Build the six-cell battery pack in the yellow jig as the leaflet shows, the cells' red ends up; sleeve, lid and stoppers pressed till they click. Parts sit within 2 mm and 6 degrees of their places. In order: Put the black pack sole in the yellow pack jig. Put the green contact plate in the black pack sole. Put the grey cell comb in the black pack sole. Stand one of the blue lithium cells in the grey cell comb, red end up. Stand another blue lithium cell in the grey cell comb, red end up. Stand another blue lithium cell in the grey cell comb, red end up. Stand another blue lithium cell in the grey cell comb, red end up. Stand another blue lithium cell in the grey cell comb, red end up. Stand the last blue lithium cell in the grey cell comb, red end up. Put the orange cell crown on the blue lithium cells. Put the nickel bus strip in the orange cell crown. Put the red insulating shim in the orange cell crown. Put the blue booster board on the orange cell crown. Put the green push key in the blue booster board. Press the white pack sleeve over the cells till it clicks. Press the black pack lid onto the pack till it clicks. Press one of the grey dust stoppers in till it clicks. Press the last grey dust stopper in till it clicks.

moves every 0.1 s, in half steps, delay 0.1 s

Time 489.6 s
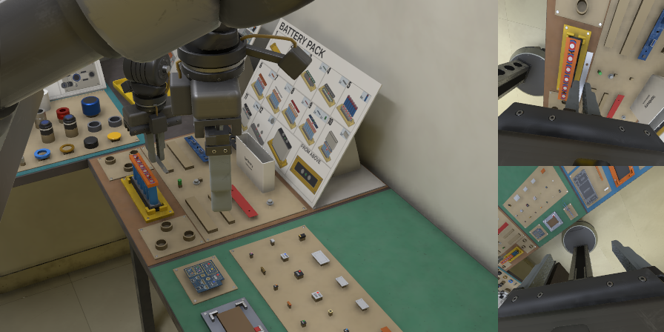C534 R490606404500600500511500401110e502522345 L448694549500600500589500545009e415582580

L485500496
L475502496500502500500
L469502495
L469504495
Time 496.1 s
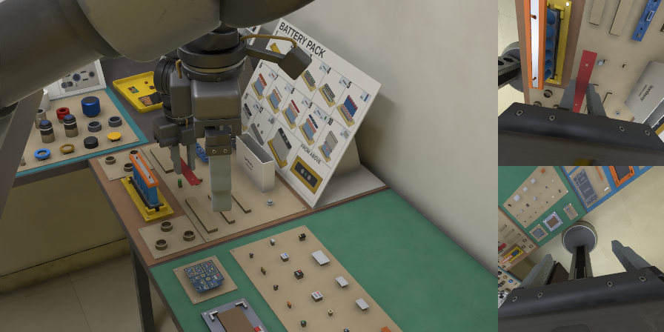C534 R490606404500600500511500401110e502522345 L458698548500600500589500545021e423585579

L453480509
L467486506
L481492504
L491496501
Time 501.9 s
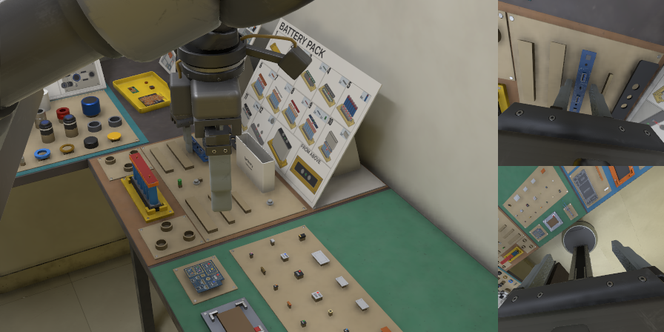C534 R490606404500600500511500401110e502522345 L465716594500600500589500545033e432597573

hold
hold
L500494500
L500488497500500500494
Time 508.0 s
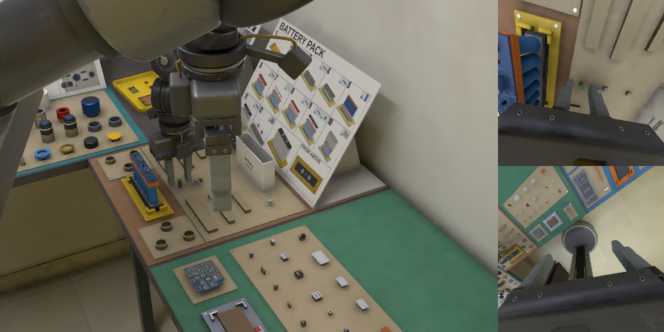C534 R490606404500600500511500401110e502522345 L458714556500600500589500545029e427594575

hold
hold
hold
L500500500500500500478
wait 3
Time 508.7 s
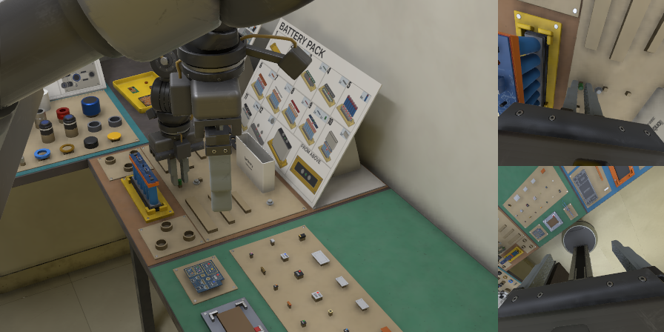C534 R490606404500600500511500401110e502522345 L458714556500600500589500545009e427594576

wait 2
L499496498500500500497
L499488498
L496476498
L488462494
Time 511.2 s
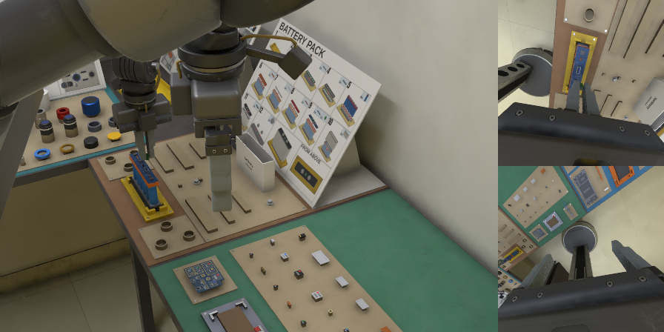C534 R490606404500600500511500401110e502522345 L441692548500600500589500545008e410580581

L492510496
L496512498
L499514498
L500512500
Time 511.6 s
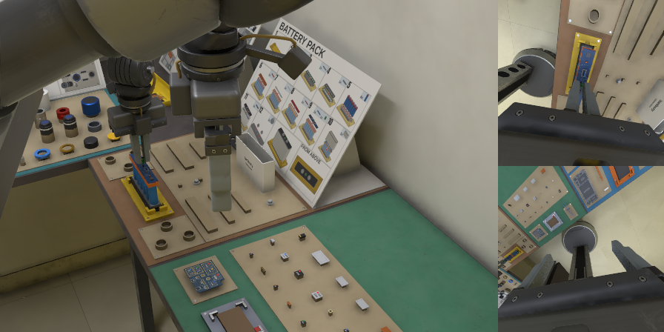C534 R490606404500600500511500401110e502522345 L440694547500600500589500545008e411581581

L500510500
L498510501
hold
hold
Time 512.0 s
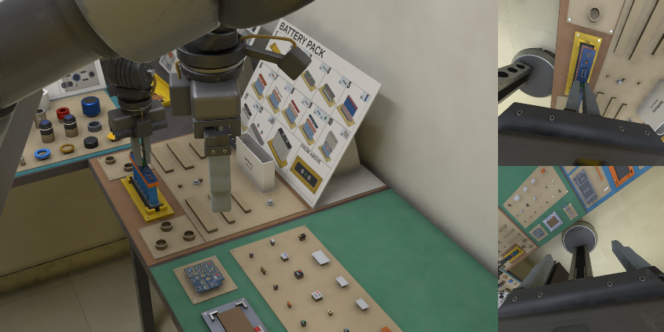C534 R490606403500600500511500401110e502522345 L440695547500600500589500545008e411581581

hold
L498506501
L498504501
L498502501
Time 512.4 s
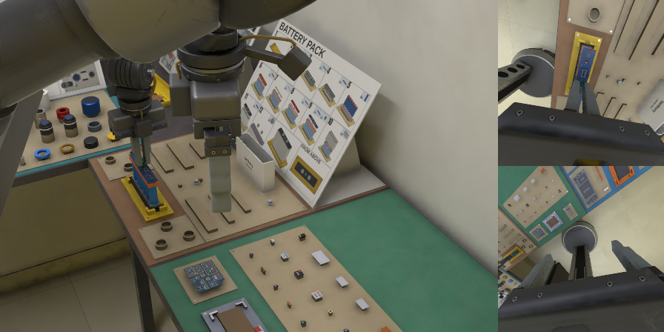C534 R490606404500600500511500401110e502522345 L440695547500600500589500545008e411581581

hold
L497504500
L499504498
hold
L502504499
L501504502
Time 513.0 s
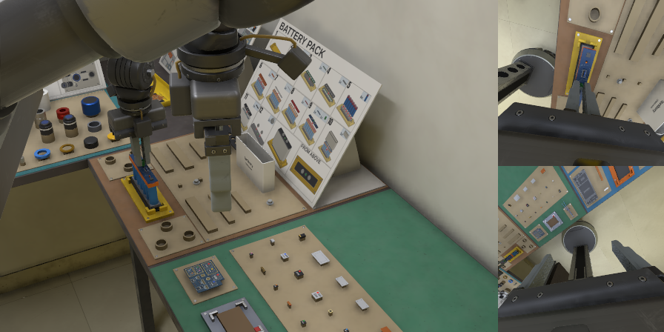C534 R490606404500600500511500401110e502522345 L440695547500600500589500545008e411581581

hold
L500504503
L497504502
L498504501
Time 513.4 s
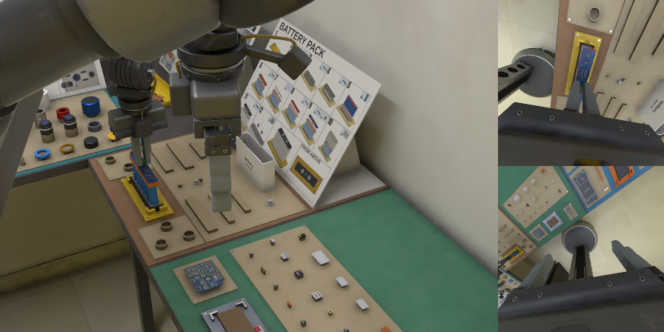C534 R490606404500600500511500401110e502522345 L440695547500600500589500545008e411581581

hold
L500506500
L498508501
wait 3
L500506503
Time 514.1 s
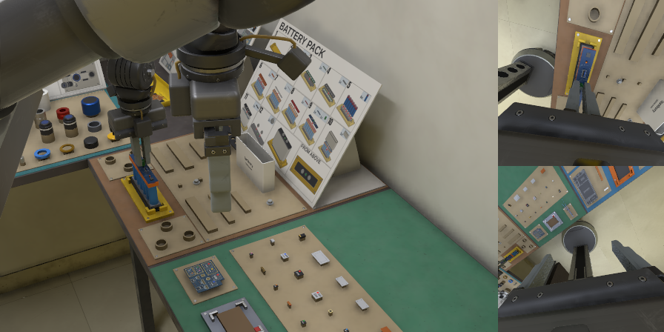C534 R490606404500600500511500401110e502522345 L440695547500600500589500545008e411581581

L498504504
L497502502
L497504500
L498504497
L500504497
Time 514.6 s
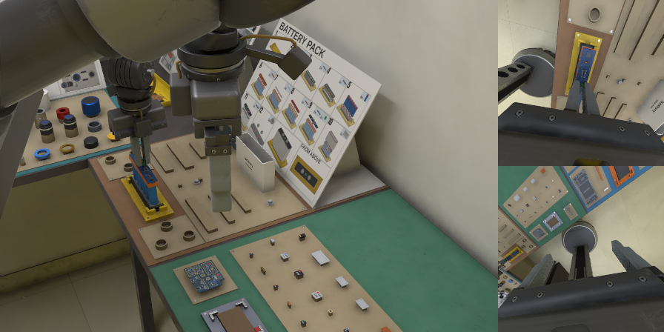C534 R490606404500600500511500401110e502522345 L440695547500600500589500545008e411581581

L502504499
L503504500
L502504503
hold
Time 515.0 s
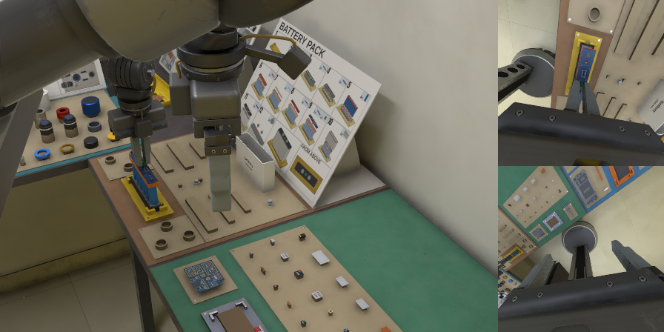C534 R490606404500600500511500401110e502522345 L440695547500600500589500545008e411581581

L500504503
L497504502
hold
L498504501
L500506500
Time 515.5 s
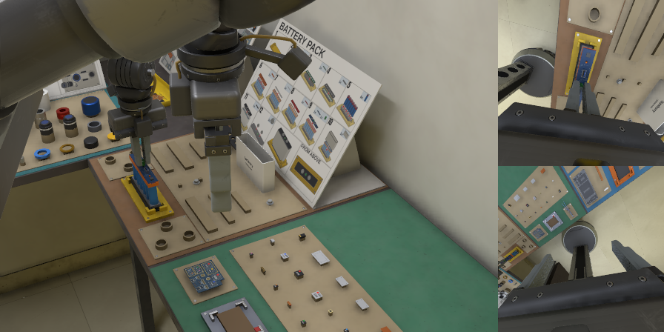C534 R490606404500600500511500401110e502522345 L440695547500600500589500545008e411581581

L500508500
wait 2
L501500502
L502492503
L513484508
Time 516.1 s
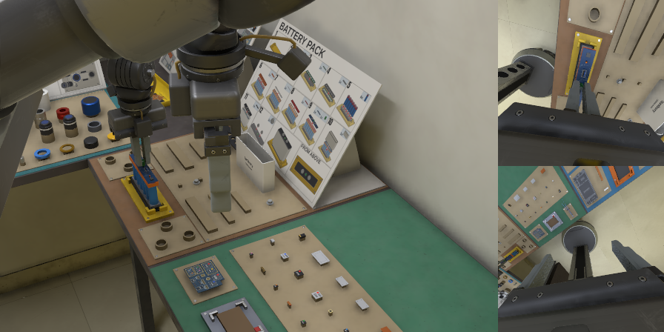C534 R490606404500600500511500401110e502522345 L440695547500600500589500545008e411581581

L520480511
L520484508
L513492505
L507498503
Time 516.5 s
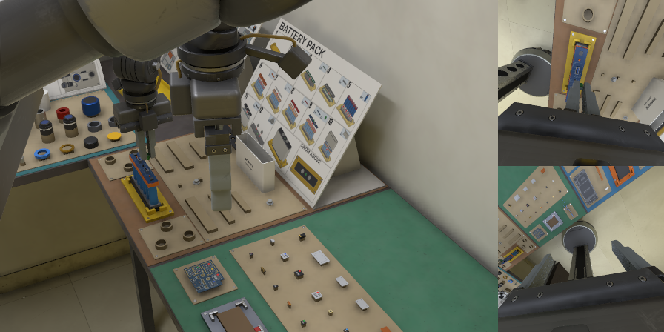C534 R490606404500600500511500401110e502522345 L444692549500600500589500545008e411580581

hold
hold
hold
hold
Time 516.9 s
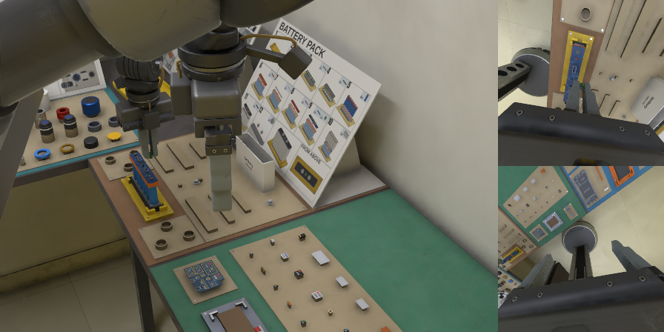C534 R490606404500600500511500401110e502522345 L444692549500600500589500545008e411580581

L494500495
L487502492
L481504491
L481506491
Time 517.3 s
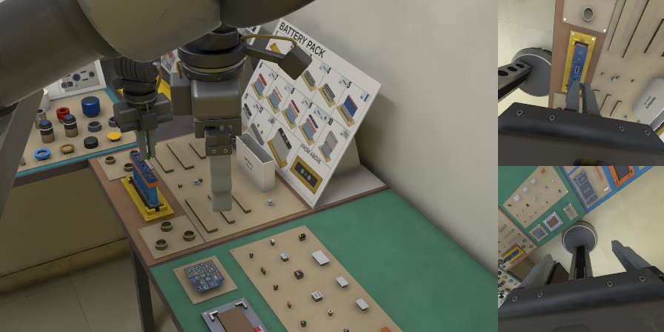C534 R491606404500600500511500401110e502522345 L442692548500600500589500545008e410580581

L485506493
L492508496
L496512498e510500500
L499516498
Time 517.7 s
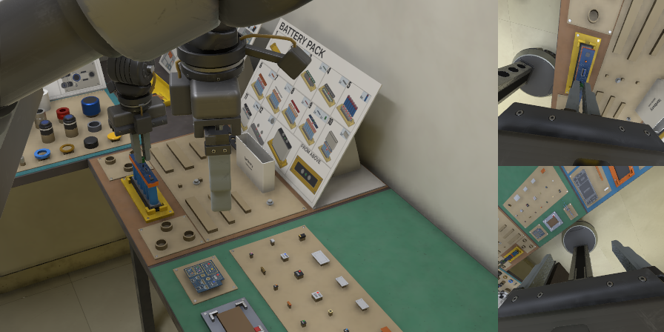C534 R490606404500600500511500401110e502522345 L440694547500600500589500545008e410580581

L502514499
L500510500
hold
hold
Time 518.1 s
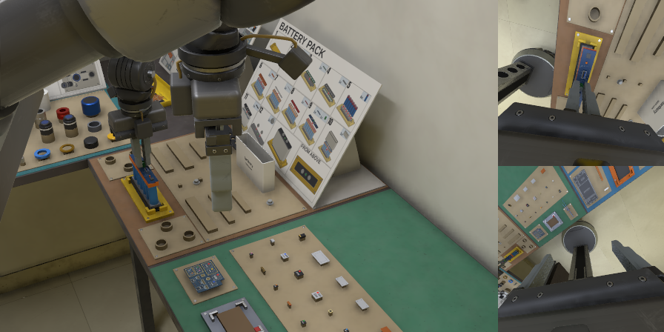C534 R490606404500600500511500401110e502522345 L440696547500600500589500545008e412581581

hold
L499500498500500500536
hold
hold
L500500500
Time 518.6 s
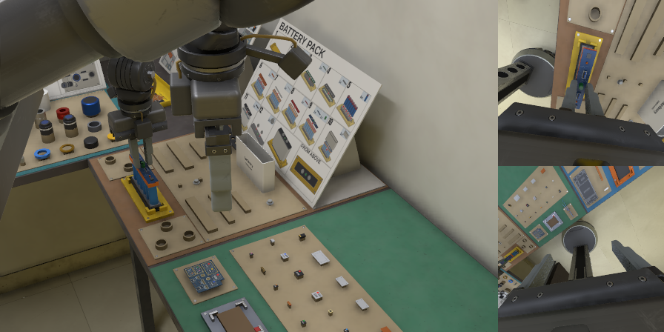C534 R491606404500600500511500401110e502522345 L440696547500600500589500545031e412581581

hold
hold
L500496500
L503488500
L515480504
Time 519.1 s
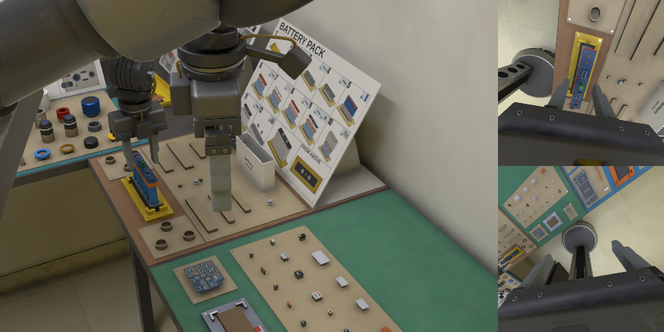C534 R490606404500600500511500401110e502522345 L440696547500600500589500545044e412581581

L535476512
L560482519
L583494527
L601502532
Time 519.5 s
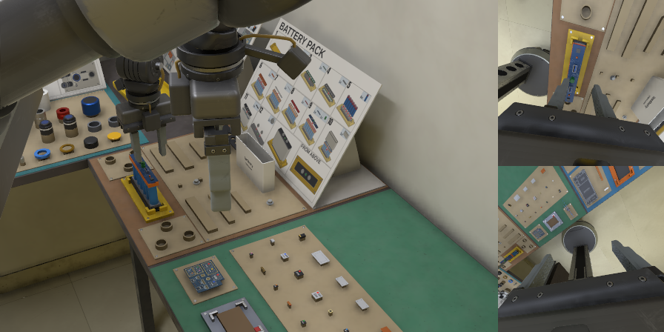C534 R490606404500600500511500401110e502522345 L448692550500600500589500545044e416581580

L610504535
L613502535
L613502535
L611502536e580512475
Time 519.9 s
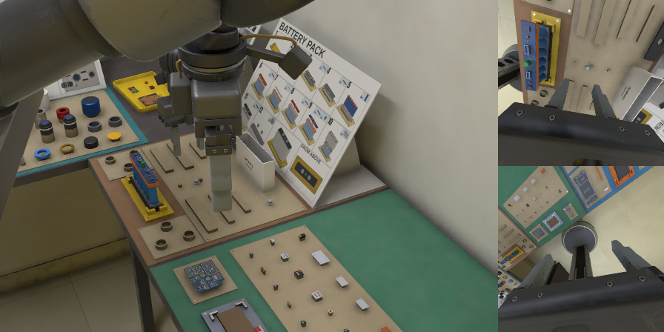C534 R491606404500600500511500401110e502522345 L470693557500600500589500545044e429585577

L611502536
L606502532
L593502527
L572510522
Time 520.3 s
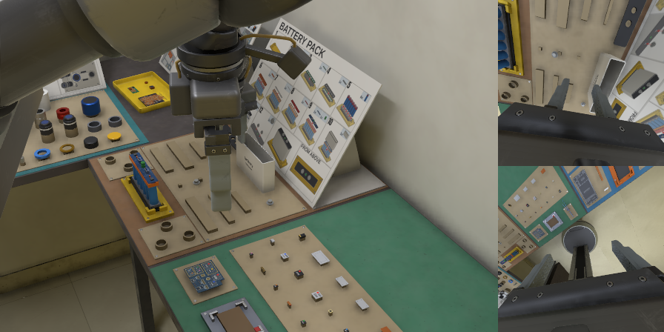C534 R491606404500600500511500401110e502522345 L492693564500600500589500545044e445587571

L546522516
L523536508
L510542503
L501538502
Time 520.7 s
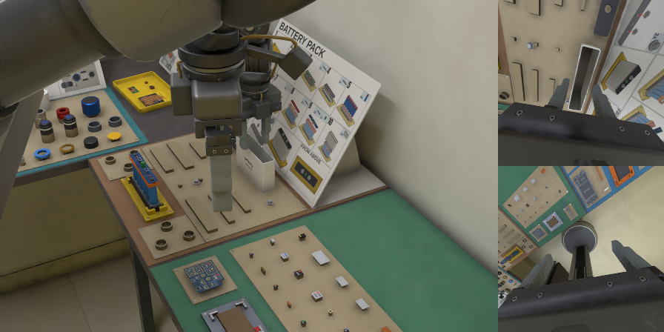C534 R491606404500600500511500401110e502522345 L500698567500600500589500545044e452592566

L500526500
L500512500
hold
L499500498
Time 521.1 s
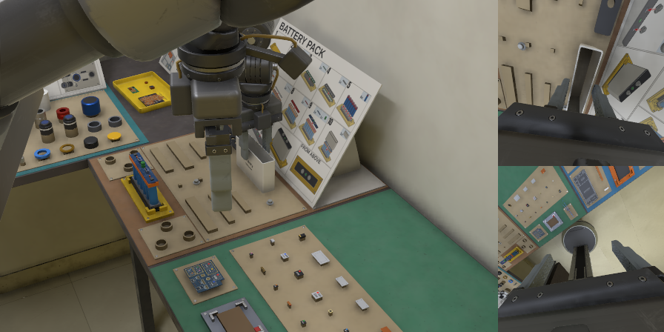C534 R491606404500600500511500401110e502522345 L501703567500600500589500545044e453594564

hold
hold
hold
L500500500500500500460
L500500500500500500460
